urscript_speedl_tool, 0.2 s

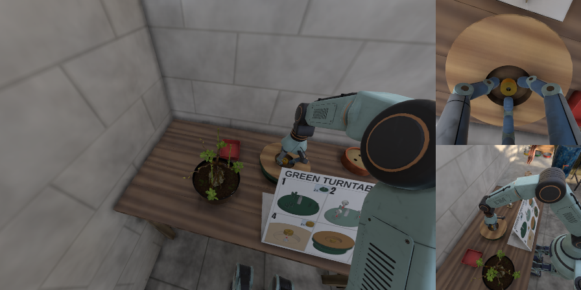R 305 562 405, 1 100 0, -88 1 47, 38, tips 0 -27 147, 24 13 147, -23 14 147. Base. Camera 644, 0 75 66, 100 0 0

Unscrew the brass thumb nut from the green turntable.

speedl(in_tool([0.000, 0.000, 0.000, 0.00, 0.00, 2.09]), a=5)
rq_move(187)
set_thumb([0.000, 0.000, 0.000])
set_index([0.000, 0.000, 0.000])
set_middle([0.000, 0.000, 0.000])
set_base([0.000, 0.000, 0.00])
